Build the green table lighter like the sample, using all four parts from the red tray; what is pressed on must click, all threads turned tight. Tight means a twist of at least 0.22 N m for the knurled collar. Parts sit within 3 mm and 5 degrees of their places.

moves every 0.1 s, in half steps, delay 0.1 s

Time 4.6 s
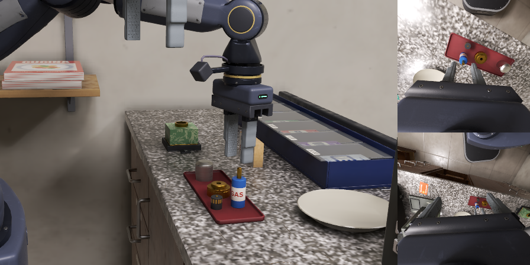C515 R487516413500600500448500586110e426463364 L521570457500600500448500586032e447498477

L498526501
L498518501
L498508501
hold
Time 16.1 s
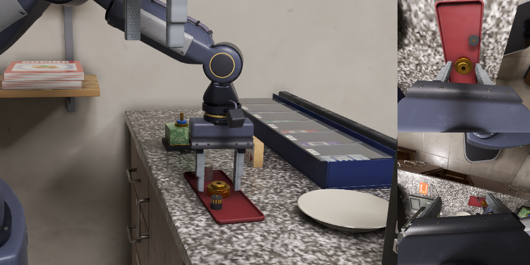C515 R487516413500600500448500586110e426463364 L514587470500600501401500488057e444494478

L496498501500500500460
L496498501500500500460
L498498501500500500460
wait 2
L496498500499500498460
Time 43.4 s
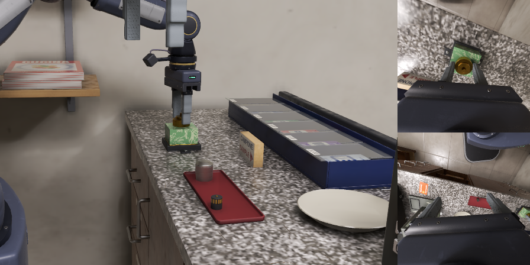C515 R487516413500600500448500586110e426463364 L495575554500600500475500597042e424492528

L497498499500608500500
L497498499500608500500
L497498499500606500500
L497498499500606500500
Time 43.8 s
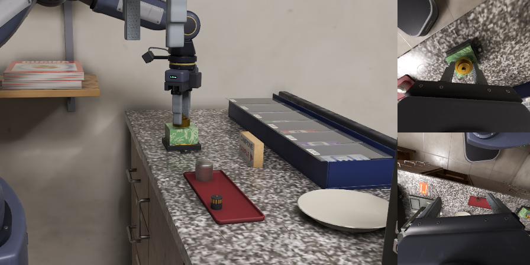C515 R487516413500600500448500586110e426463364 L495575554500600500552500585042e423494532

L497498499500606500500
L497498499500606500500
L497498499500596500500
L497498499500580500500
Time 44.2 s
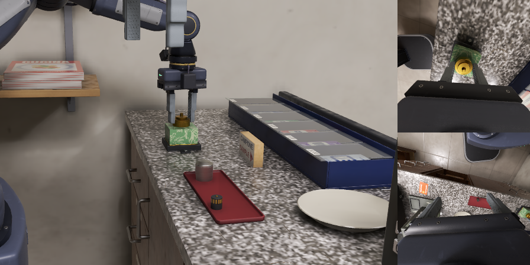C515 R487516413500600500448500586110e426463364 L495575554500600500597500526042e421496535

L497498499500562500500
L497498499500552500500
L497498499500542500500
L497498499500532500500
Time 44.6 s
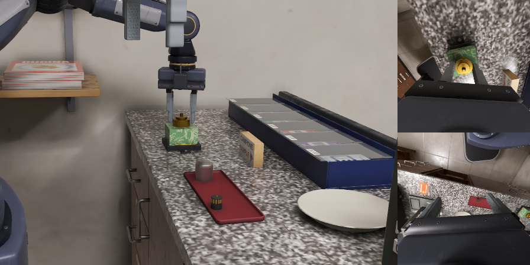C515 R487516413500600500448500586110e426463364 L495575554500600500598500482042e420497536

L497498499500524500500
L497498499500518500500
L497498499500510500500
hold
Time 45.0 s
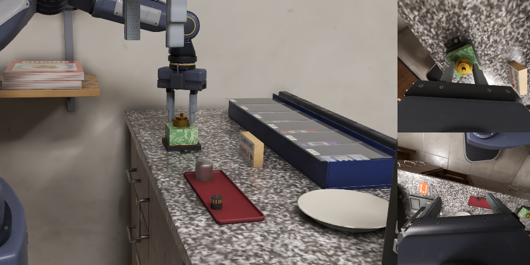C515 R487516413500600500448500586110e426463364 L495575554500600500595500468043e420497537

hold
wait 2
L497498499500508500500
L497498499500514500500
L497498499500512500500
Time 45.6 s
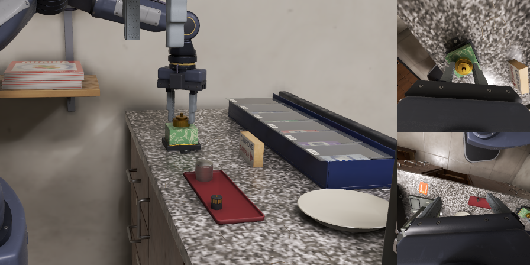C515 R487516413500600500448500586110e426463364 L495575554500600500594500465042e420497537

hold
hold
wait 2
L498498501500502500515
hold
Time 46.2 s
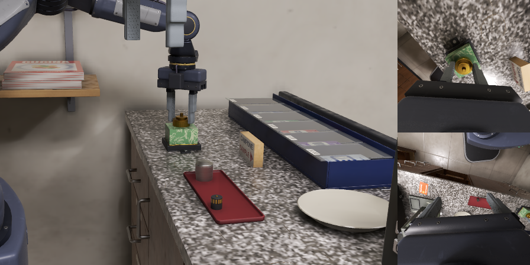C515 R487516413500600500448500586110e426463364 L495575554500600500593500462042e420497537

hold
hold
hold
hold
L499486496500496500500
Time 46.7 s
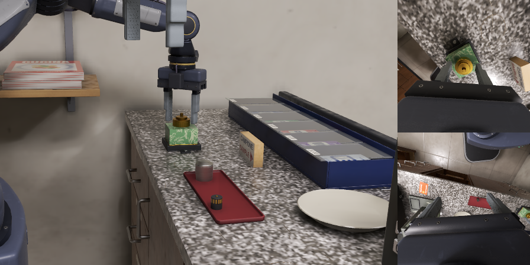C515 R487516413500600500448500586110e426463364 L495575554500600500592500461057e420497537

L499466496500488500500
L501442487500478500500
L503422469500470500500e497474480
L507424444500464500481
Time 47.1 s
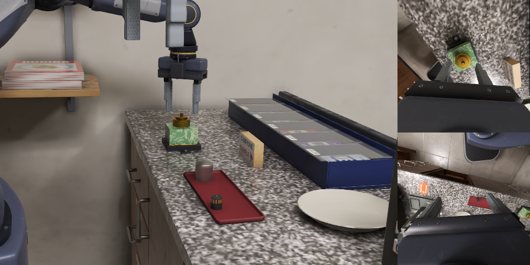C515 R487516413500600500448500586110e426463364 L495564551500600500597500475057e419493534

L513446419500462500500
L516472400500460500500
L517494396500460500500
L517508396500460500500
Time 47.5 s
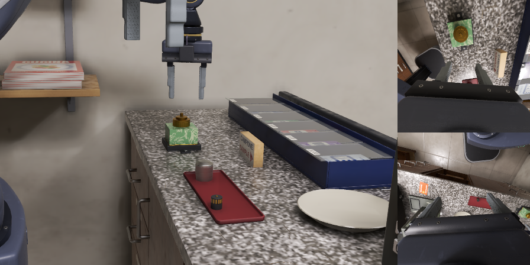C515 R487516413500600500448500586110e426463364 L499557532500600500600500504048e421487526

L517514396498462501500
L517516396498462501500
L517516396500460500500
L515516396500462500500
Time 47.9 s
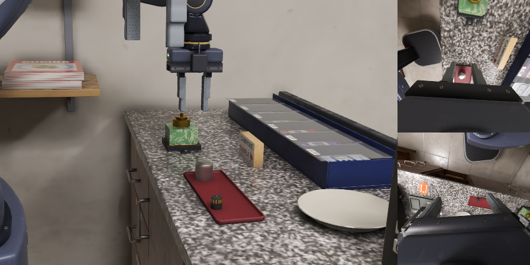C515 R487516413500600500448500586110e426463364 L503560510500600500595500532038e426485517

L515516396499462498500
L517516396499460498500
L517516396500460500500
L517516396500462500500
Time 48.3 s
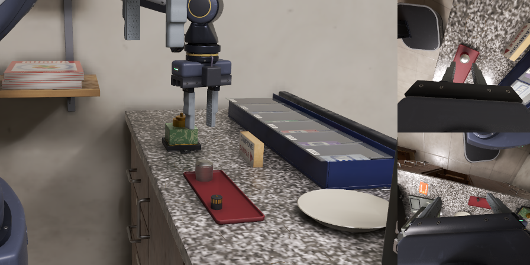C515 R487516413500600500448500586110e426463364 L506564488500600500582500558038e432485506

L517518396500462500500
L516520398500460500500
L517520402499460498500
L513526410499462498500
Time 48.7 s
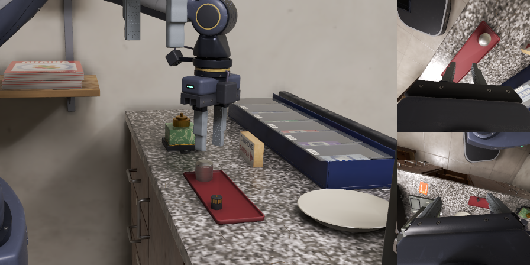C515 R487516413500600500448500586110e426463364 L510568466500600500562500579038e439488492

L510530424499462498500
L507530449500466500500
L503526469498474501500
L500518489499486498500
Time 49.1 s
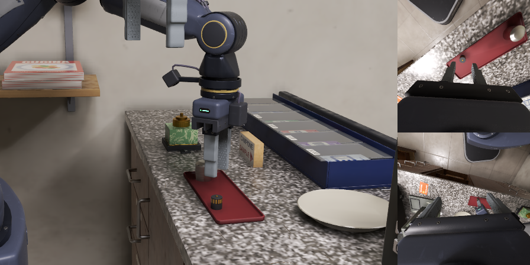C515 R487516413500600500448500586110e426463364 L512575454499600500541500591038e443493483

L499508498
hold
L496498501
hold
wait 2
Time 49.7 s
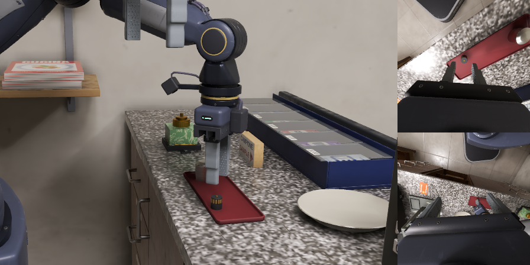C515 R487516413500600500448500586110e426463364 L512576454500600500539500592038e443493483

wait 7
L496516501500500500496
L497534503
L497542503
L499538503
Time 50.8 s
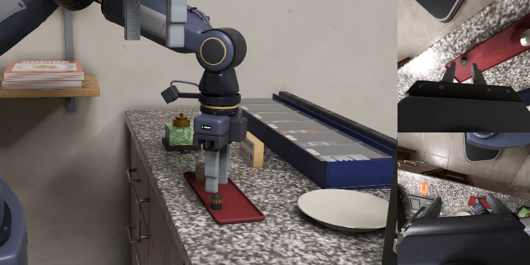C515 R487516413500600500448500586110e426463364 L512582454500600500539500592034e445495483

L496532501
L496522501
L496510501
hold
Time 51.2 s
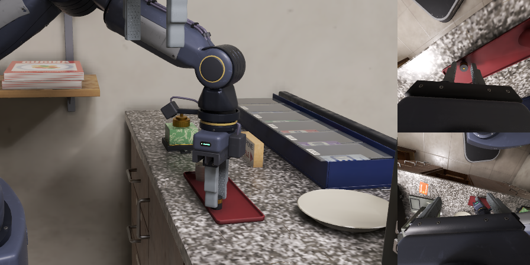C515 R487516413500600500448500586110e426463364 L512587454500600500539500592034e446497483

hold
L498498501500500500466
hold
hold
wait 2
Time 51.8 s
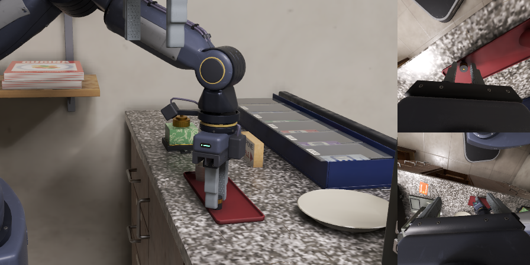C515 R487516413500600500448500586110e426463364 L512587454500600500539500592019e446497483

hold
hold
hold
L497476503
L497450510
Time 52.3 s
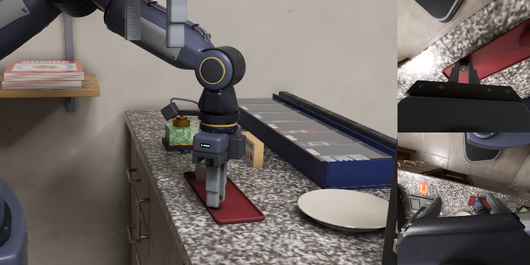C515 R487516413500600500448500586110e426463364 L512586454500600500539500592019e446496483

L493426533
L487422558
L481434582
L480454595
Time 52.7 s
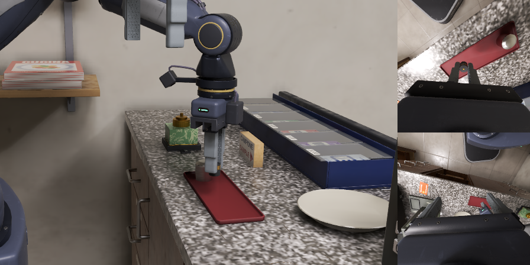C515 R487516413500600500448500586110e426463364 L510571465501600500539500592019e439488490

L478472606e469482567
L478482608e471488566
L478486613e471488560
L477488611
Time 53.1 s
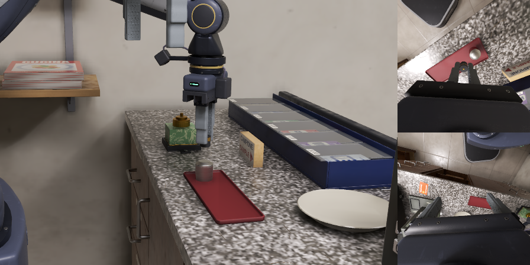C515 R487516413500600500448500586110e426463364 L506567488500600500540500592019e433484503

L477488611
L477490611
L478488613
L478488613
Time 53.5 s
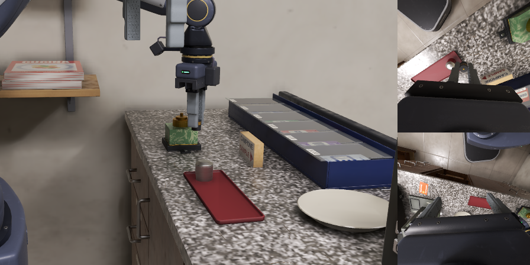C515 R487516413500600500448500586110e426463364 L502565512500600500539500592019e427483514

L477488611
L478490606
L478490608
L478492608
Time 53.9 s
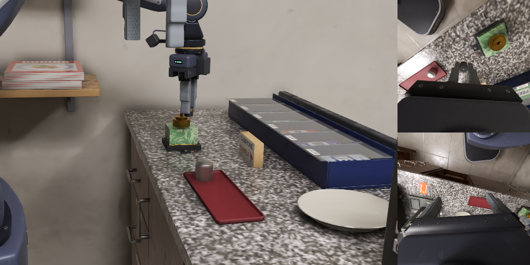C515 R487516413500600500448500586110e426463364 L498562535500600500539500592019e422485522

L480494597
L482498583
L487504556
L491508533
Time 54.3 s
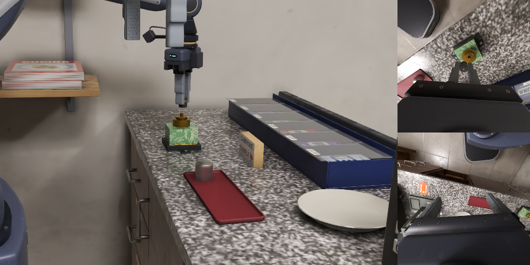C515 R487516413500600500448500586110e426463364 L494562553500600500539500592019e421489528

L496504512
hold
L498498501
hold
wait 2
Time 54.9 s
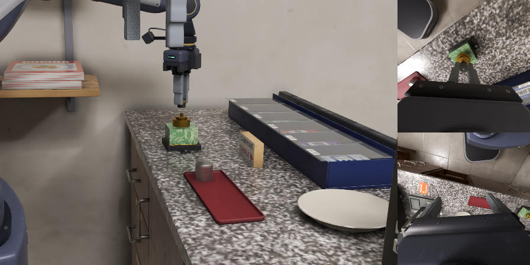C515 R487516413500600500448500586110e426463364 L494563555500600500539500592019e421490529

hold
hold
L499498496
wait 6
L499506498
L499512498
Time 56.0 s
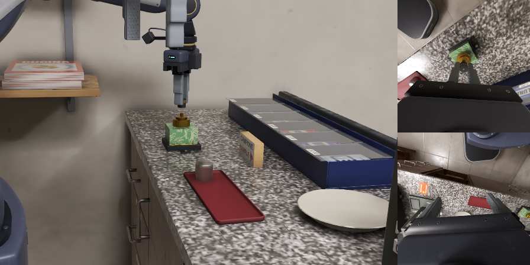C515 R487516413500600500448500586110e426463364 L494563554500600500539500592019e421490529

L498514501
L498510501
L498510501
L497508499
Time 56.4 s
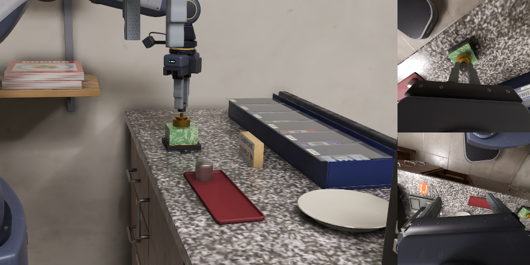C515 R487516413500600500448500586110e426463364 L494566554500600500539500592019e422491529

L497508499
L499508498
hold
hold
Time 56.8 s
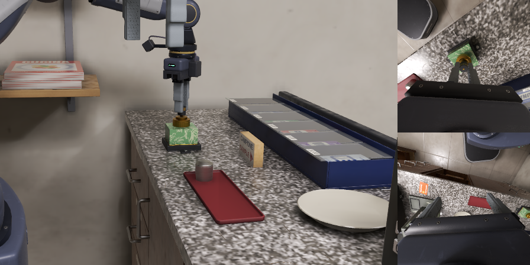C515 R487516413500600500448500586110e426463364 L494568554500600500539500592019e422491530

hold
L499504498
L497508499
L497512499
